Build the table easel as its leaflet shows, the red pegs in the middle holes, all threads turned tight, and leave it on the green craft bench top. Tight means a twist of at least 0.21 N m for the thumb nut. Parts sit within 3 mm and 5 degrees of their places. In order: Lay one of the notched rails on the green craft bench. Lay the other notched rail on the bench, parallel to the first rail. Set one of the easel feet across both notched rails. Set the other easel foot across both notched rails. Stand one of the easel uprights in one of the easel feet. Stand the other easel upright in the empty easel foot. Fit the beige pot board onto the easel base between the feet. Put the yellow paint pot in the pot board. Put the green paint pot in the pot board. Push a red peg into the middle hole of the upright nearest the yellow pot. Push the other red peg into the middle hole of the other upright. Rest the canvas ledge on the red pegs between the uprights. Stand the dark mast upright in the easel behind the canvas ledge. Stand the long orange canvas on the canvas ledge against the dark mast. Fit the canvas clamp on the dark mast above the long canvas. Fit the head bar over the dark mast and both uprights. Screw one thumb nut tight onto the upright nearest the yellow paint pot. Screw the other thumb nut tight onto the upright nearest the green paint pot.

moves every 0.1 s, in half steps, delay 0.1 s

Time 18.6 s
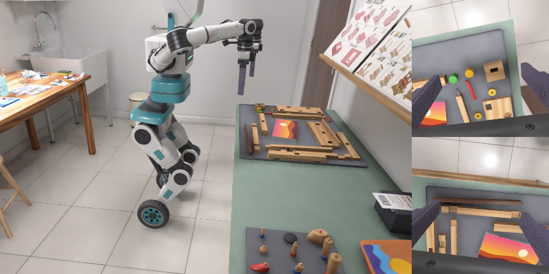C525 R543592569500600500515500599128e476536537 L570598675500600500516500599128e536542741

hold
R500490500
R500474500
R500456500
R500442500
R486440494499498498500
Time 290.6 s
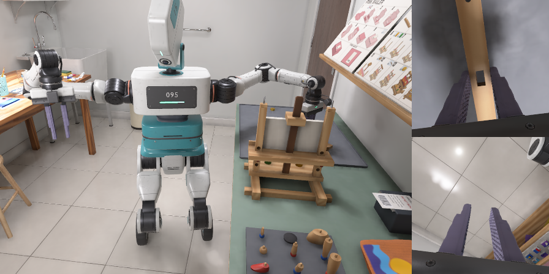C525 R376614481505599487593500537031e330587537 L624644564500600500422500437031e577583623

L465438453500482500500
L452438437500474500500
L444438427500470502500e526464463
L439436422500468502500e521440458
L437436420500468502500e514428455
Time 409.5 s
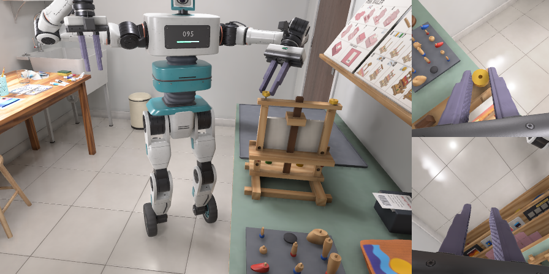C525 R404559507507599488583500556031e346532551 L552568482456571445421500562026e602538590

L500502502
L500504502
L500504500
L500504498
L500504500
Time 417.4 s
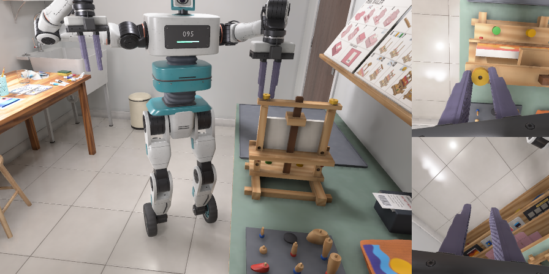C525 R404559507507599488583500556031e346532551 L553572483500600500600500510027e566521555

hold
hold
L500500500500494500500
L500500500500470500500
L500500500500442500500
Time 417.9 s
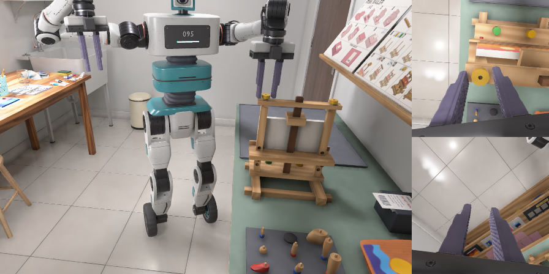C525 R404559507507599488583500556031e346532551 L553572483500600500599500515040e566521555

L500500500500412500500
L502500500502392500500
L502500500502386500500
L500500500500384500500
L498500500500384500500
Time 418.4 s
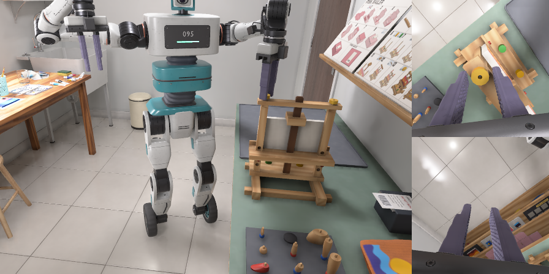C525 R404559507507599488583500556031e346532551 L553572483500600500548500588040e566521555

L500500500500384500500
L500500500500382500500
L500500500500382500500
L500500500500384500500
L498500500500384500500e500490502
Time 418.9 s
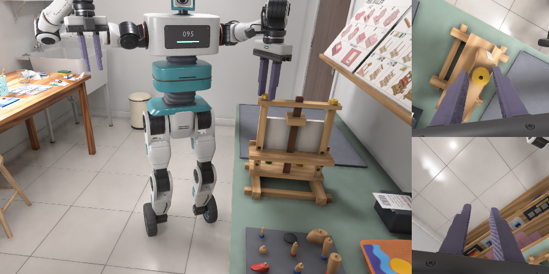C525 R404559507507599488583500556031e346532551 L553572483500600500442500582040e566521555

L498500500500384500500
L500500500500384500500
L502500500500382500500
L502498500500382500500
L500500500500384500500
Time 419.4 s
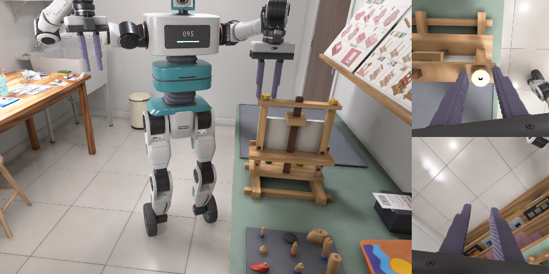C525 R404559507507599488583500556031e346532551 L553572483500600500401500484040e566519555

L500500500500384500500
L500500500500384500500
L500500500500382500500
L500500500500382500500
L500500500502384500500
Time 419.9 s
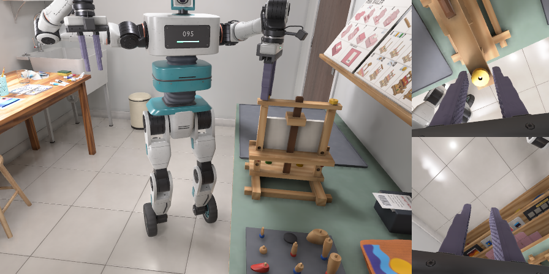C525 R404559507507599488583500556031e346532551 L553572483500600500482500402040e566518556

L500500500502384500500
L498500500500386500500
L498500500500404500500
L500500500500426500461
L500500500500458500500
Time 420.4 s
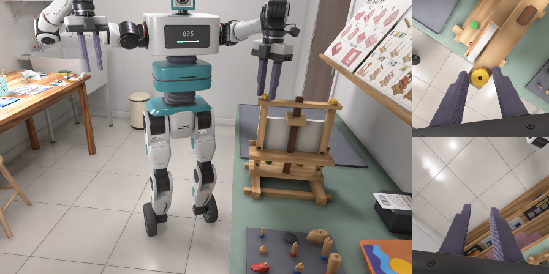C525 R404559507507599488583500556031e346532551 L553572483500600500565500424040e566518556

L500500500500486500500
hold
hold
hold
L502500500500506500500
L502500500500530500500
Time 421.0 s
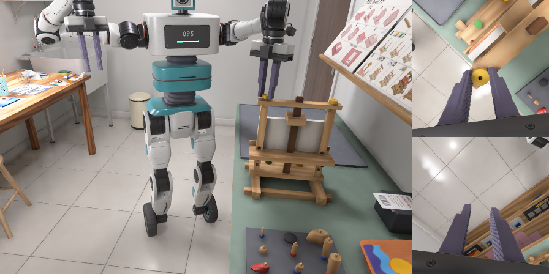C525 R404559507507599488583500556031e346532551 L553572483500600500574500433027e566518556

L500500500500560500500
L500500500500588500500
L500500500500606500500
L500500500500614500500
L500500502500616500500
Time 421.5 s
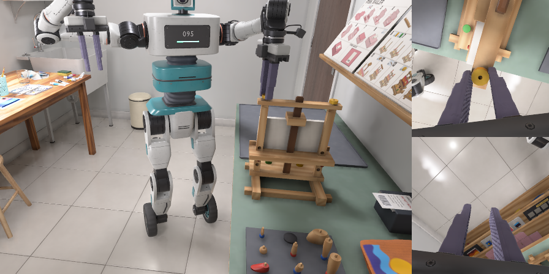C525 R404559507507599488583500556031e346532551 L553572483499600500509500400027e566518555

L500500502498618500500
L500500500500618500500
L500500500500616500500
L500500500500616500500
L500500500500618500500
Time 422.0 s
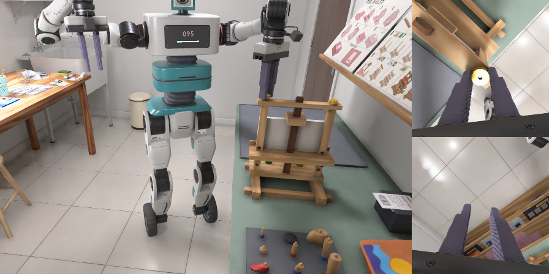C525 R404559507507599488583500556031e346532551 L553572483499600500421500439027e566519555

L500500500498618500500
L500500500498616500500
L500500500500616500500
L500500500500618500500
L500500500500618500500
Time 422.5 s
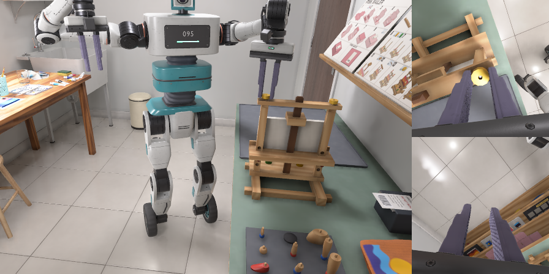C525 R404559507507599488583500556031e346532551 L553572483499600500410499545027e566520555

L500500500500616500500
L500500500500616500500
L500500500500618500500
L500500500500618500500
L500500500500616500500
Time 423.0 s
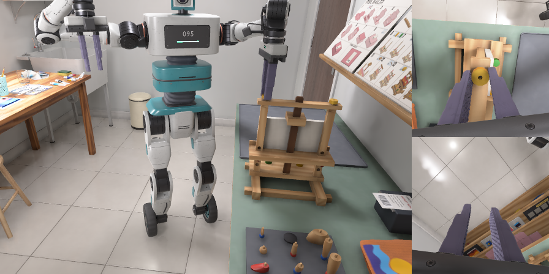C525 R404559507507599488583500556031e346532551 L553572483500600500513500599027e566521555

L500500500498616500500
L500500500498618500500
L500500500500614500500
L500500500500596500500
L500500500500574500500
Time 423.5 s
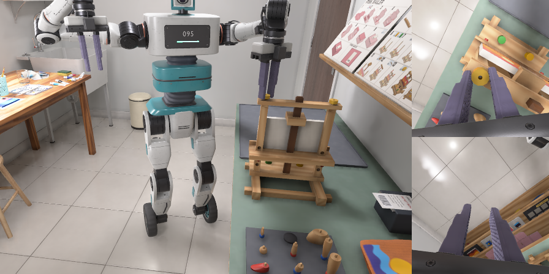C525 R404559507507599488583500556031e346532551 L553572483500600500593500535027e566521555

L500500500500542500500
L500500500500514500500
hold
hold
L500500500500500500513
hold
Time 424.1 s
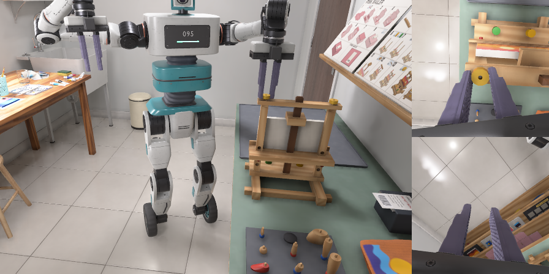C525 R404559507507599488583500556031e346532551 L553572483500600500600500510027e566521555

hold
hold
L500500500500484500500
L500500500500456500500
L500500500500426500500
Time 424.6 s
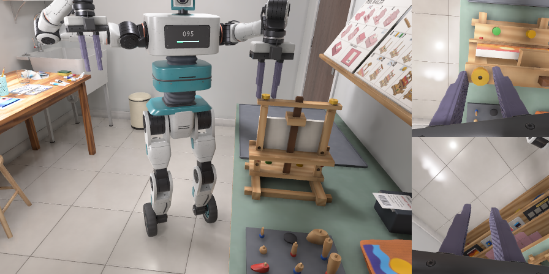C525 R404559507507599488583500556031e346532551 L553572483500600500599500514040e566521555

L500500500500400500500
L500500500500388500500
L500500500500384500500
L500500500500382500500
L500500500500382500500
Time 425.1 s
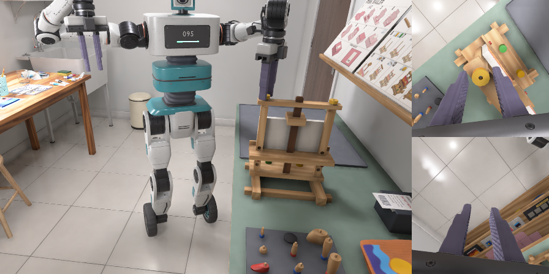C525 R404559507507599488583500556031e346532551 L553572483500600500548500588040e566521555

L500500500500384500500
L500500500500384500500e498490500
L500500500500384500500
L500500500500384502500
L500500500500384502500
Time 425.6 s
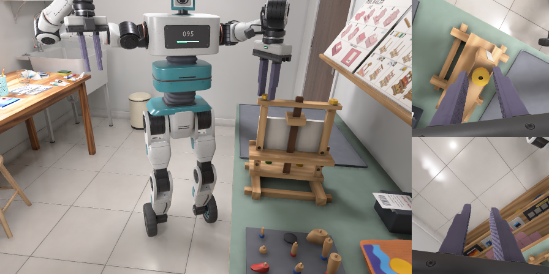C525 R404559507507599488583500556031e346532551 L553572483500600500442500582040e566520555

L502500500500382500500
L500500500500382500500
L500500500500384500500
L500498500502384500500
L500498500502384500500
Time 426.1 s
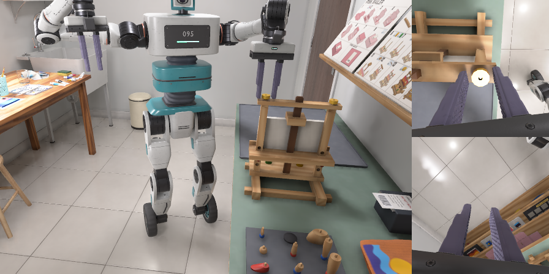C525 R404559507507599488583500556031e346532551 L553572483500600500401500484040e567519556

L500500500500384500500
L500502500500382500500
L500500500500382500500
L500500500500384500500
L500500500502384500500
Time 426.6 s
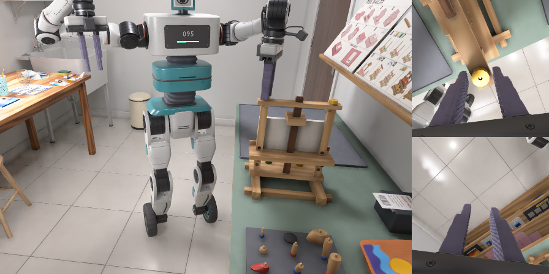C525 R404559507507599488583500556031e346532551 L553572483500600500482500402040e567518556

L500500500502384500500
L498500500500394500500
L500500500500412500500
L502500500500442500460
L500500500500474500500
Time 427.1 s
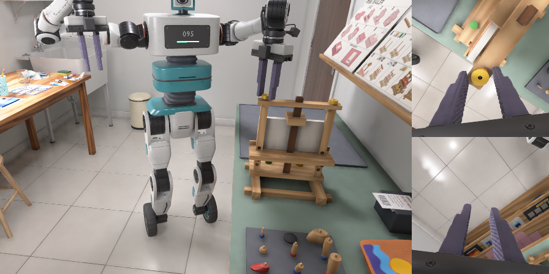C525 R404559507507599488583500556031e346532551 L553572483500600500566500425040e566518556

hold
hold
hold
hold
L500500500500516500500
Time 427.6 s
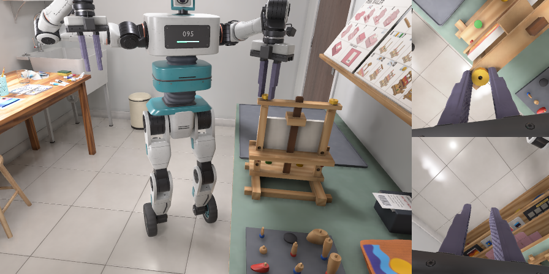C525 R404559507507599488583500556031e346532551 L553572483500600500574500433027e566518556

L500500500500544500500
L500500500500576500500
L500500500500600500500
L500500500500612500500
L500500500500616500500
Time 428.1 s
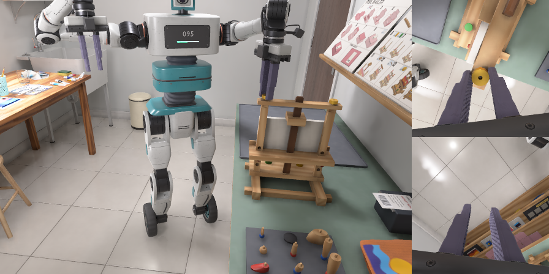C525 R404559507507599488583500556031e346532551 L553572483499600500530500405027e566518556

L500500500500616500500
L500500500500616500500
L500500502500618500500
L500500502498618500500
L500500500498616500500
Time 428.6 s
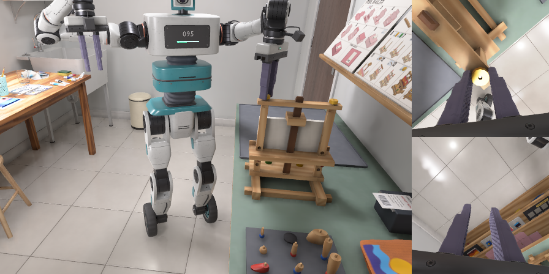C525 R404559507507599488583500556031e346532551 L553572483499600500428500431027e566519555

L500500500500616498500
L500500500500618498500
L500500500500618500500
L500500500500616500500
L500500500500616500500
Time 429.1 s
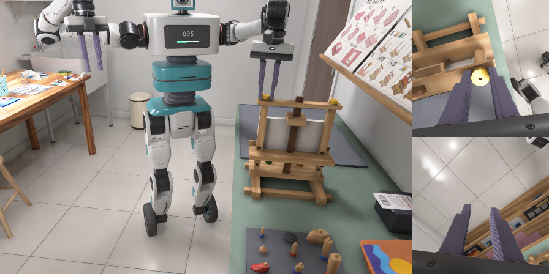C525 R404559507507599488583500556031e346532551 L553572483500600500406500535027e566520555

L500500500500618500500
L500500500500618500500
L500500500500616500500
L500500500500616500500
L500500500500616500500
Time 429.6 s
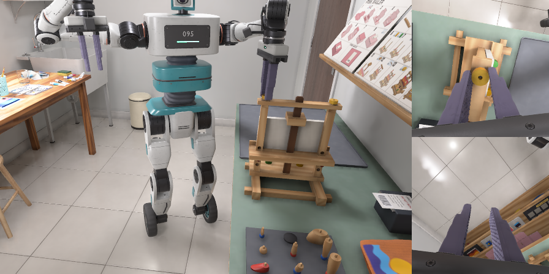C525 R404559507507599488583500556031e346532551 L553572483500600500490500599027e566521555

L500500500500618500500
L500500500500618500500
L500500502500616500500
L500500502500606500500
L500500500500588500500
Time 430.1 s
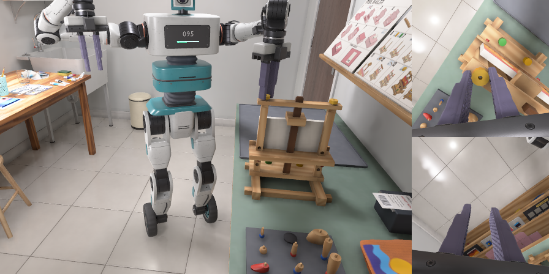C525 R404559507507599488583500556031e346532551 L553572483500600500585500553027e566521555

L500500500500558500500
L500500500500526500500
hold
hold
L500500500500500500513
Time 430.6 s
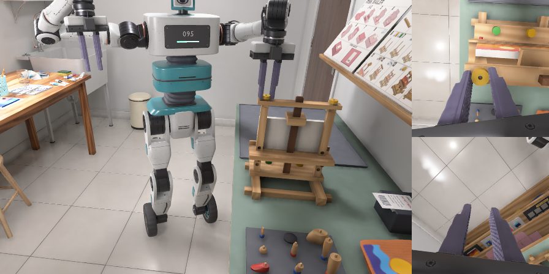C525 R404559507507599488583500556031e346532551 L553572483499600500600501509027e567522555

hold
hold
hold
L500500500500494500500
L500500500500470500500
L500500500500440500500
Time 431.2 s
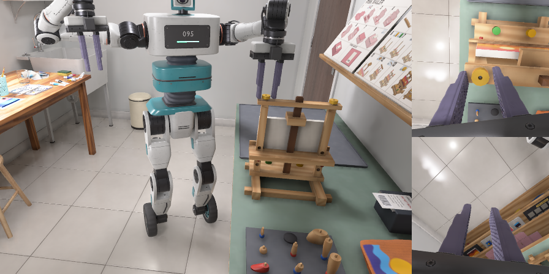C525 R404559507507599488583500556031e346532551 L553572483499600500599501511040e567522555

L500500500500412500500
L500500500502394500500
L500500500502386500500
L498500500500382500500
L500500500500382500500
